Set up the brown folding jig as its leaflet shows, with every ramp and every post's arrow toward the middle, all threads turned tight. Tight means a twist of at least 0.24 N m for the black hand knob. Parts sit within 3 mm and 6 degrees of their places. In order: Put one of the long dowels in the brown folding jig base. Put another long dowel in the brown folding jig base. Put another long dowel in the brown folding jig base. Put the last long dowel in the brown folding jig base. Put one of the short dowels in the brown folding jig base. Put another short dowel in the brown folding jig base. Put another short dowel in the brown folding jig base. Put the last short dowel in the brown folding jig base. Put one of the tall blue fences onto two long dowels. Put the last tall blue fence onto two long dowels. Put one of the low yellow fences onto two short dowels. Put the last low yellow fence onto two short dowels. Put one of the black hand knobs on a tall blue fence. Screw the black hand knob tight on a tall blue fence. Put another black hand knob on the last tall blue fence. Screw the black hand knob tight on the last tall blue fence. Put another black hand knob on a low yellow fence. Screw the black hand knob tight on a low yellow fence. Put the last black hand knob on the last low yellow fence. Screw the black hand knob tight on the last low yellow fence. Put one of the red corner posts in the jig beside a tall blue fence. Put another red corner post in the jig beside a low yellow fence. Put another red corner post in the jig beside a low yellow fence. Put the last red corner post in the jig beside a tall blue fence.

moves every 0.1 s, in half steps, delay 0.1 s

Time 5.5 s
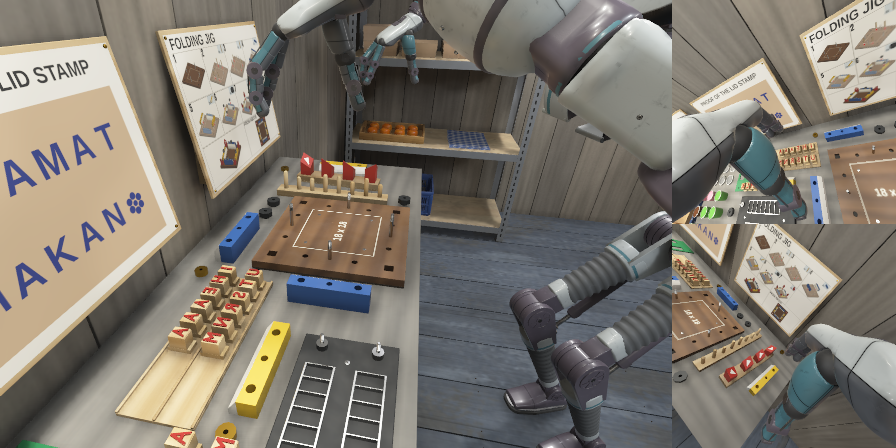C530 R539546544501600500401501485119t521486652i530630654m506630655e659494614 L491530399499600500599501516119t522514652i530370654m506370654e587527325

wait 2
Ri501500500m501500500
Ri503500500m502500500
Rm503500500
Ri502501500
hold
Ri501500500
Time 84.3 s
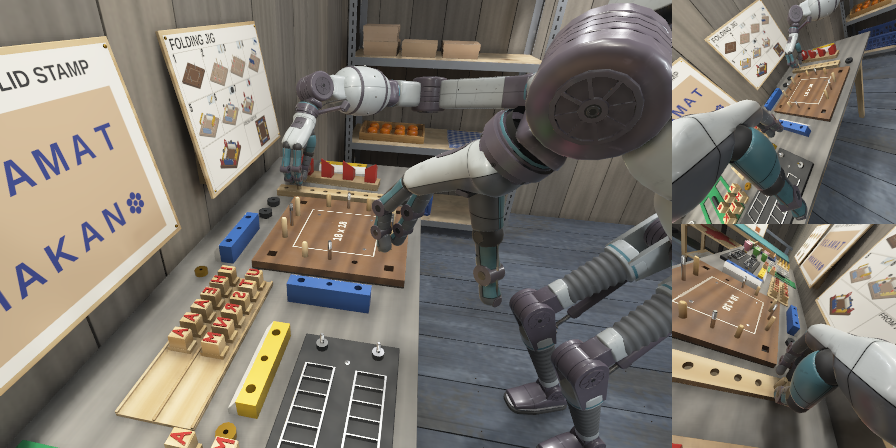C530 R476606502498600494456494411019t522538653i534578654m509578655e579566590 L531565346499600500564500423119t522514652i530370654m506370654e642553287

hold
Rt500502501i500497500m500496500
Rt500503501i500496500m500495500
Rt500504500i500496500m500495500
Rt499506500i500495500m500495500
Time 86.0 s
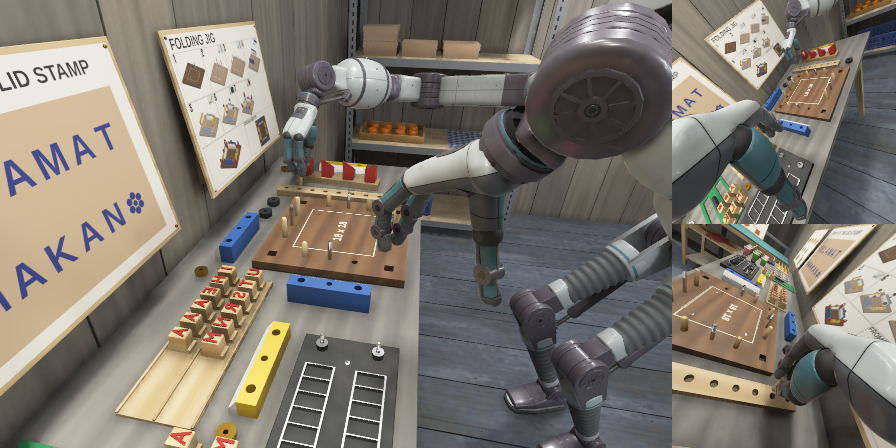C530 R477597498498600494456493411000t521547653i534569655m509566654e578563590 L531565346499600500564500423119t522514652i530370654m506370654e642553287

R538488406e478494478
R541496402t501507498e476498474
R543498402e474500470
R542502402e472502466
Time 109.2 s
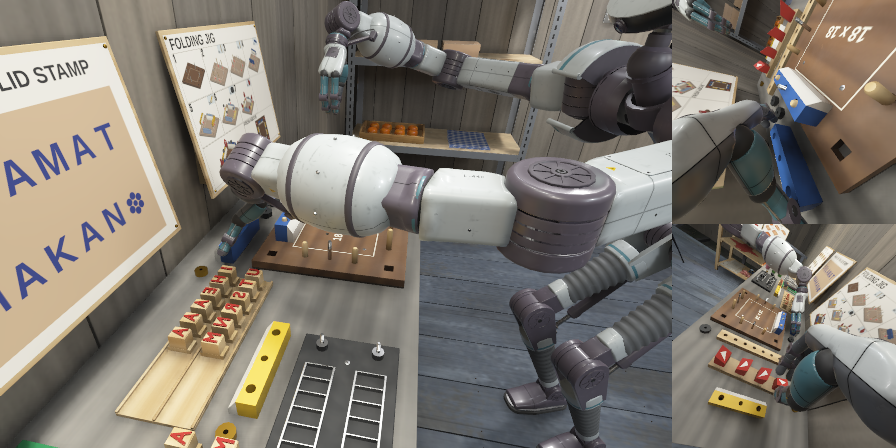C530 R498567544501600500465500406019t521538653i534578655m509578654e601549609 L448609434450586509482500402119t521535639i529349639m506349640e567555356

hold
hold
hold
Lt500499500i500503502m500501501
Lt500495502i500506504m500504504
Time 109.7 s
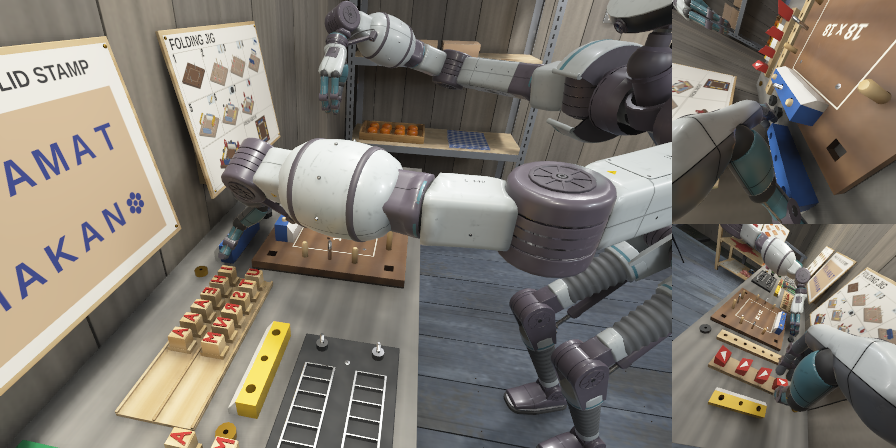C530 R499567544501600500465500406019t521538653i534578655m509578654e601549609 L449610434450586509482500402119t521535639i529349639m506349640e568556356

Li500506504
Lt500499501i500504504m500505504
Lt500504498i500501502m500505504
Li500499499m500505504
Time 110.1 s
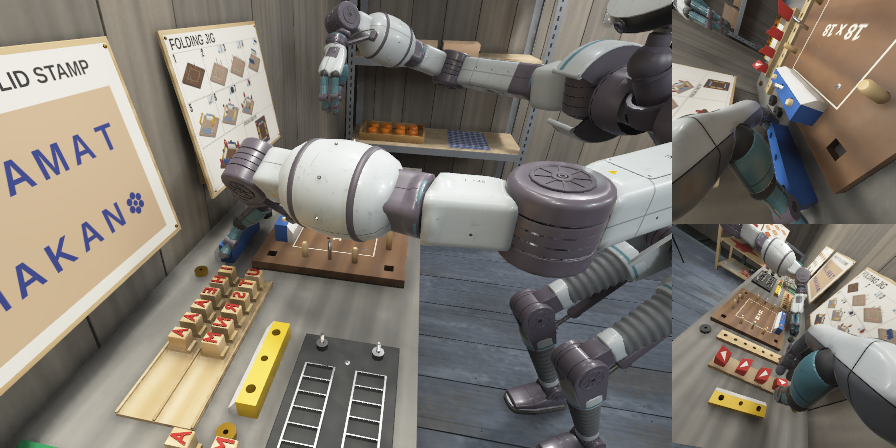C530 R499567544501600500465500406019t521538653i534578655m509578654e601549609 L449609433450586509482500402119t521533641i529355644m506354645e568556356

Lm500505504
L498500500t501501500i500503502m500501500
Lt501495503i500507504m500502499
Lt500490506i500511505m500503500
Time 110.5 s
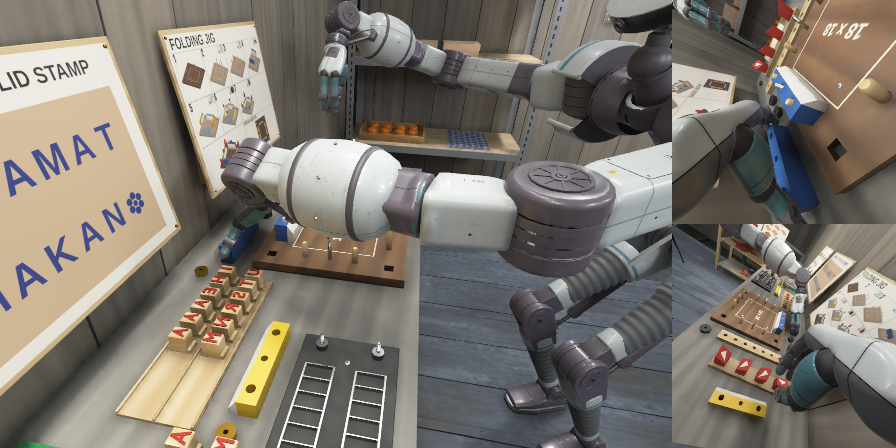C530 R499567544501600500465500406019t521538653i534578655m509578654e601549609 L448610434450586509482500402119t521536639i529356645m506358648e568556356

Lt500487506i500511504m500505501
hold
L500496500t501488505i500512505m500507503
L502474500t500488505i500513505m500508503e500476496
L506446500
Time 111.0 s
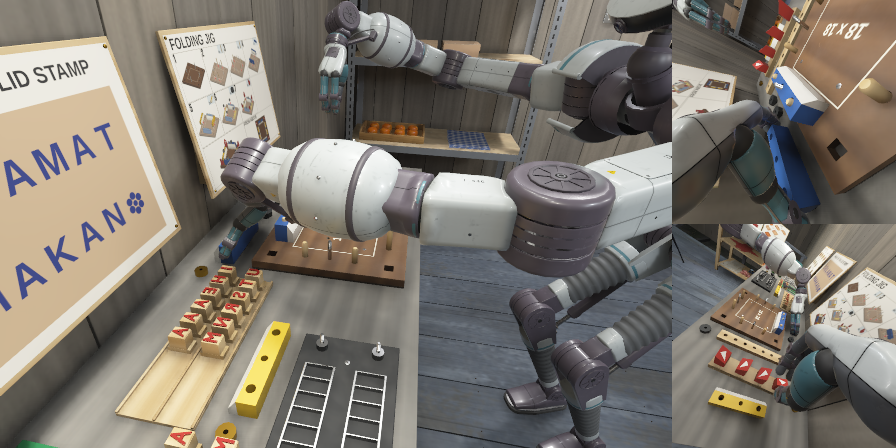C530 R499567544501600500465500406019t521538653i534578655m509578654e601549609 L448609434450586510482500402119t522528643i530360647m506360648e568556356

L520416500t497490503
L538410502e514448462
L562420502e526448442
L586442502e536458428
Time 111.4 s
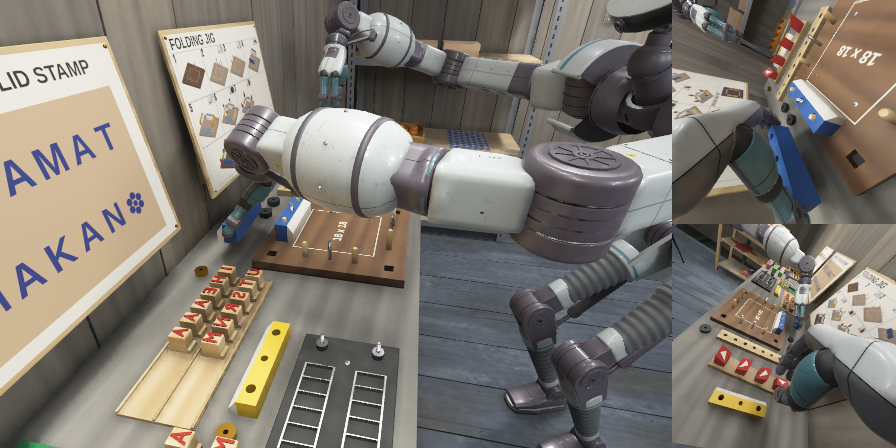C530 R498567544501600500465500406019t521538653i534578655m509578654e601549609 L453594434449586509482500402119t523526645i530360647m506360649e570546351

L600468503t498493502i499515505m500509502e544472422
L606484505e550476424
L610496505e550478430
L610494505
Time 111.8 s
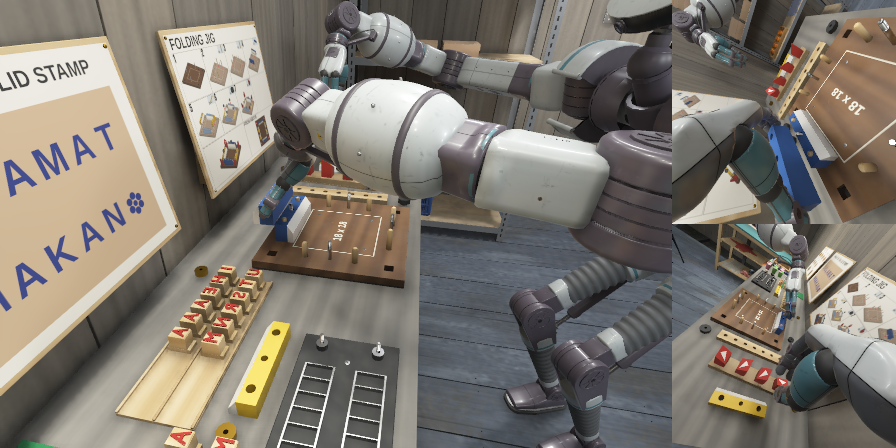C530 R499567544501600500465500406019t521538653i534578655m509578654e601549609 L473586434449586509482500402119t523525645i530359647m506360649e579539334

L612498505
L610494505t497494502i499514505e548482446
L610494505e548472452
L610496505i499516506e546476458
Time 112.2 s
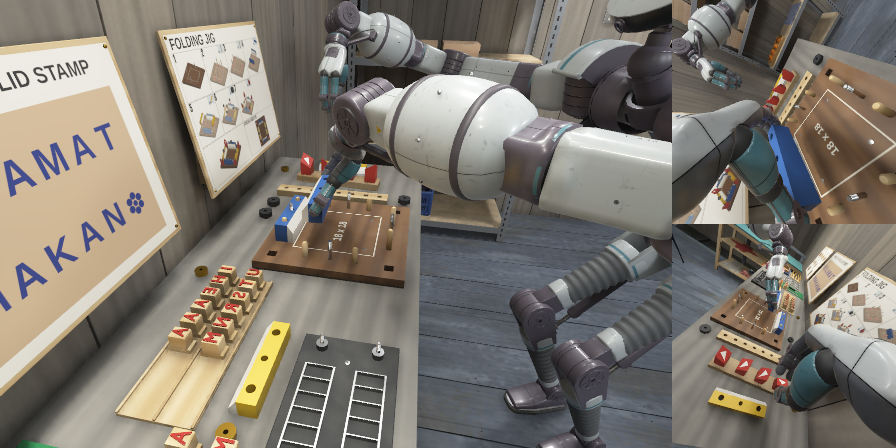C530 R498567544501600500465500406019t521538653i534578655m509578654e601549609 L497585435449585509482500402119t523525645i530359647m506360649e590534320

L608494505e544482462
L604502505e542488464
L590504504e538490468
L574510504e528496478
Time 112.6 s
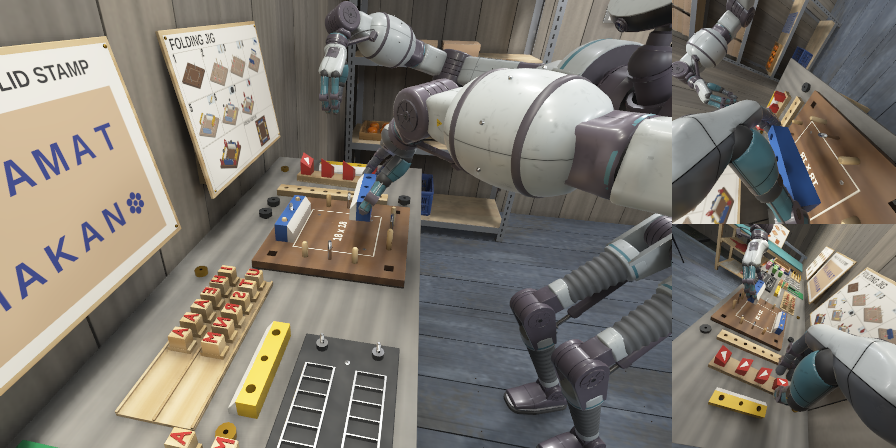C530 R499567544501600500465500406019t521538653i534578655m509578654e601549609 L521584436449586510482500402119t522526645i530359647m506360649e600529311

L550516502t497495501m501509502e518500486
L528518502
L510512500
L502506500
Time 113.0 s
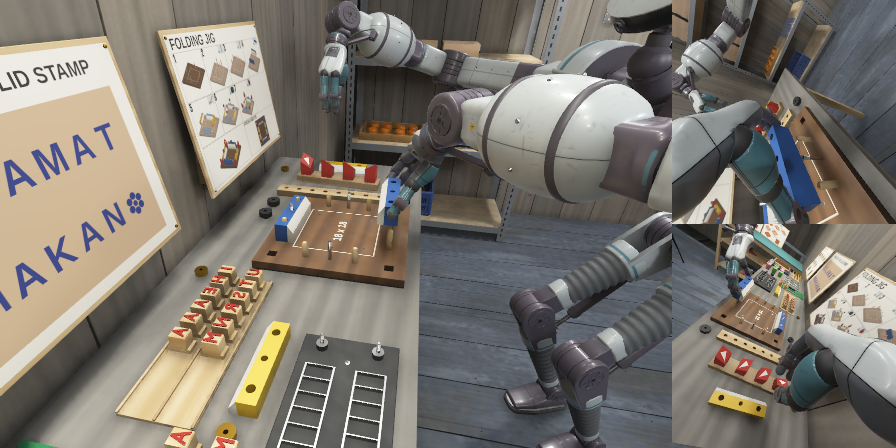C530 R499567544501600500465500406019t521538653i534578655m509578654e601549609 L533587437450586510481500402119t522526645i530359647m506360649e605529308

hold
hold
hold
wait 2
L500500500500502500500
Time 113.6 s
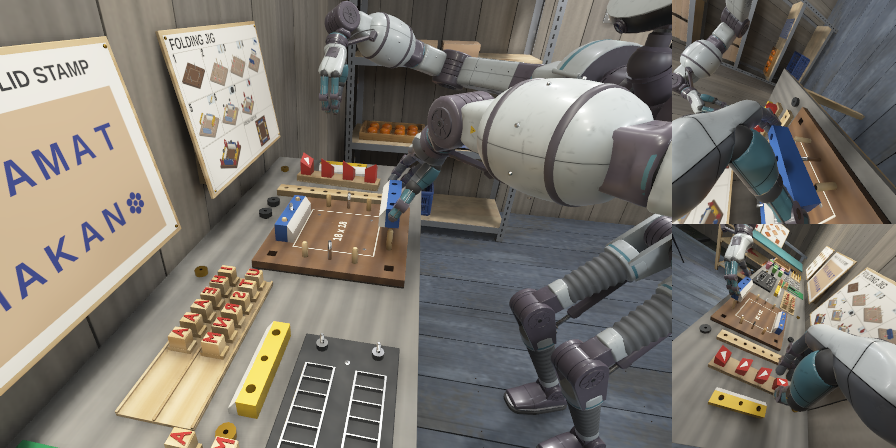C530 R499567544501600500465500406019t521538653i534578655m509578654e601549609 L533588437450586510481501402119t522525645i530359647m506360649e605529307

L504502500502506498500
L504504500
hold
L502502500
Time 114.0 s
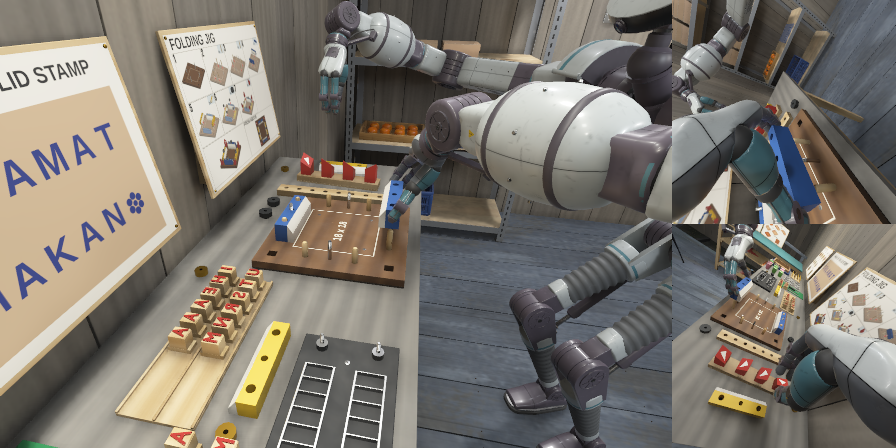C530 R499567544501600500465500406019t521538653i534578655m509578654e601549609 L533589437451586512479502402119t522525645i530359647m506360649e605531307

L502506502
L502510500
L500512500
L500512500
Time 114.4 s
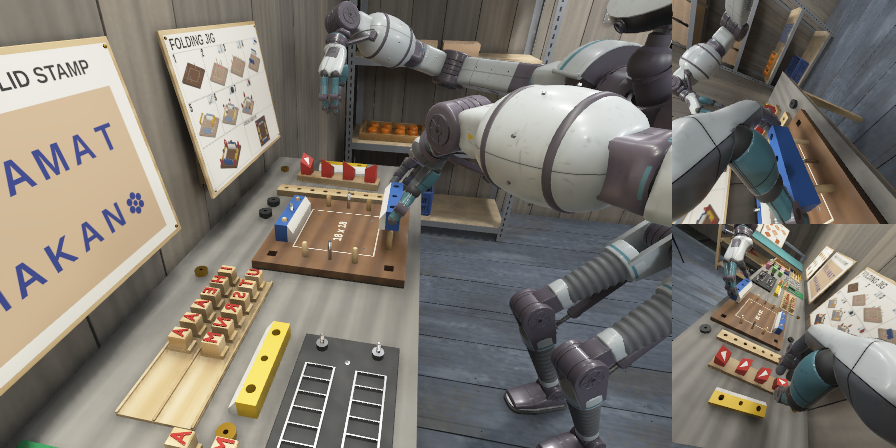C530 R499567544501600500465500406019t521538653i534578655m509578654e601549609 L534590437451586512479502402119t522525645i530359647m506360649e605531307

L500510500t497496501i499517505m501510502
L500510500
L500510500
L500508500
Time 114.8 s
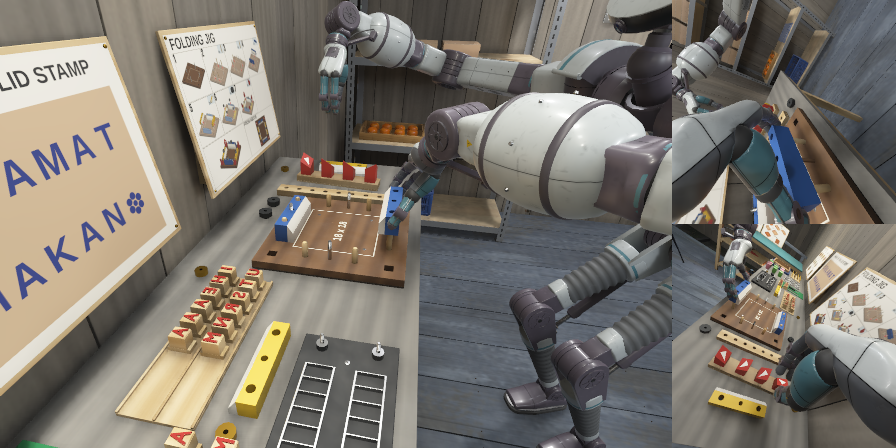C530 R499567544501600500465500406019t521538653i534578655m509578654e601549609 L534593437451586512479502402119t522526645i530360647m507360649e605533307

hold
hold
hold
L502514500
